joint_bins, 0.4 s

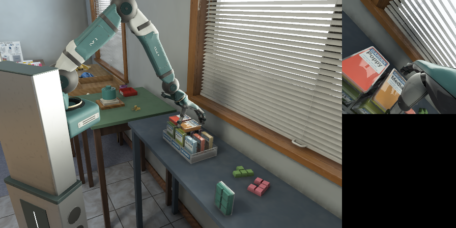R joints 45 39 116 -12 -10, 448 -375 126, -7 -7 -99, 79 -61 -1, 96, tips 15 -19 119, 21 112 120, 4 113 121. Torso joints 777. Base. Camera -582 -727 643, 84 37 -39, 41 -91 2

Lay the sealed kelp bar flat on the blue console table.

151 117 125 158 184 240 128 139 133 128 115 133 128 115 131 128 128 128 128
